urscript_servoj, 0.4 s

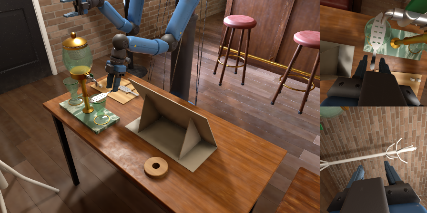R joints 5 7 132 16 -50 -100, 620 -212 1209, 99 13 0, 0 0 100, 62. L joints -5 26 85 -2 -92 5, 655 170 914, 33 1 -94, 1 -100 0, 36. Torso joints 686. Base. Camera 1250 1024 1551, -60 -54 -59, -68 73 2
servoj([0.0793, 0.1268, 2.2974, 0.2738, -0.8747, -1.7464]) # right
rq_move(87) # right
servoj([-0.0943, 0.4603, 1.4906, -0.0379, -1.6122, 0.0939]) # left
rq_move(157) # left
set_torso([0.686])
set_base([0.000, 0.000, 0.0000])

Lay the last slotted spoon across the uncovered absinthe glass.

servoj([0.0784, 0.1272, 2.2970, 0.2725, -0.8748, -1.7459]) # right
servoj([-0.0875, 0.4382, 1.6756, -0.0028, -1.7712, -0.0023]) # left
set_base([0.000, 0.000, 0.0001])
